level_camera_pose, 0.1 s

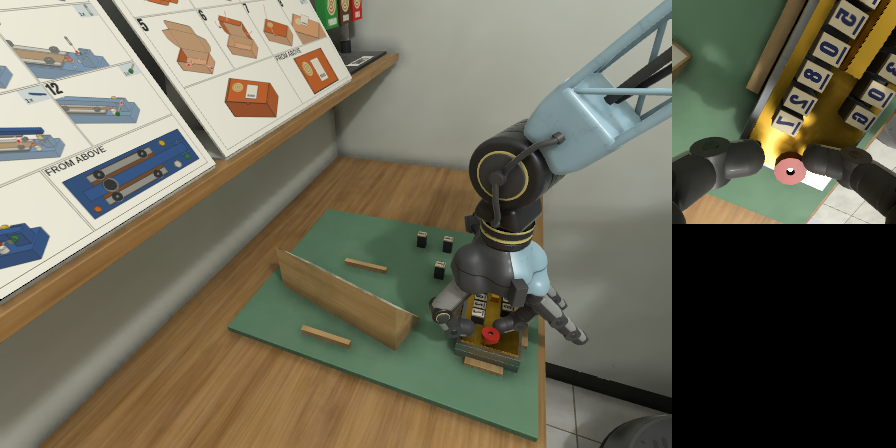R 188 457 362, 0 100 0, 100 0 2, 27, tips 0 -26 158, 30 125 156, 0 24 160, -30 123 159. Camera 511, -4 56 83, 100 8 0
R547614340500600500600500502027t500500500i500500500m500500500r500500500

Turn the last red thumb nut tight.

R546614339500600500600500502026t500500499r500503497
